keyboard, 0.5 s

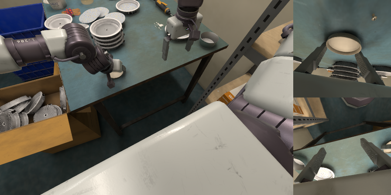R 122 368 417, 0 100 0, -89 0 -46, 104. L -155 490 434, 3 82 57, -100 0 6, 82. Camera 505, 0 87 49, 100 0 0

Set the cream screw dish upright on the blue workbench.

L> f1 z11
